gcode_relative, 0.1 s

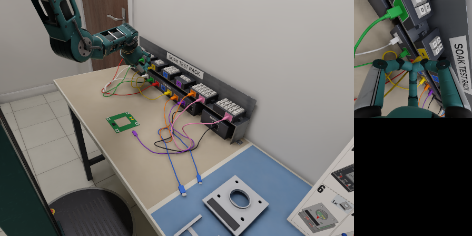R 516 211 107, 68 1 -74, 38 -86 34, 0, tips 0 -9 137, 5 3 136, -9 5 137. Base. Camera -30 -603 554, 56 57 -60, 76 -64 9

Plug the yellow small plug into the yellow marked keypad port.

G91 G1 X2.0 Y0.0 Z-0.1 A0.0 B0.0 C0.0 S0.0
